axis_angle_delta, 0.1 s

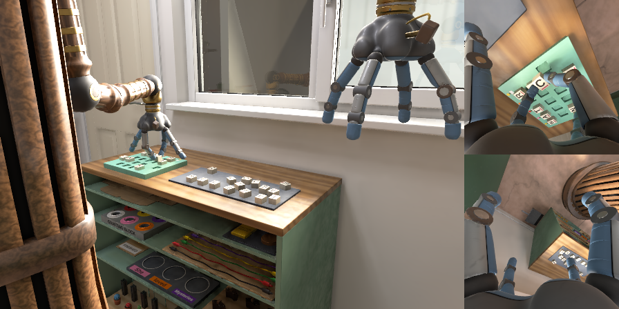R 416 -417 320, 0 0 -100, 0 100 0, 195, tips 0 -110 179, 109 0 179, 0 109 179, -109 0 179. L 461 491 74, 0 -1 -100, -95 -32 0, 22, tips 0 20 179, 135 0 167, 0 -22 179, -137 0 165. Base. Camera -180 -648 419, 66 70 -26, 73 -69 -1

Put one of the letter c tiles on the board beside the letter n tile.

right position: 0.0 0.0 0.0
left position: 0.1 4.4 0.2; rotation: 0.02 0.01 1.00 18.0; gripper: 0.7; thumb: 0.0 -0.3 -0.2; index: 0.5 0.0 -0.5; middle: 0.0 0.5 -0.2; ring: 0.0 0.0 0.0
base: 0.0 0.0 0.0
